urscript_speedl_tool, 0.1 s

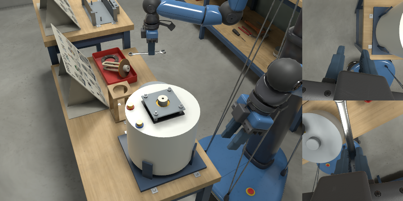R 8 761 1121, 0 100 0, -8 0 100, 13. L 217 608 485, -37 93 -8, -22 0 98, 30. Base. Camera 1691, 1 69 72, 100 -1 0

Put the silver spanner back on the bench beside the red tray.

speedl(in_tool([0.005, 0.241, 0.086, -0.02, 0.03, -1.70]), a=5) # right
rq_move(255) # right
speedl(in_tool([0.000, 0.000, 0.000, 0.00, 0.00, 0.00]), a=5) # left
rq_move(174) # left
set_base([0.000, 0.000, 0.00])
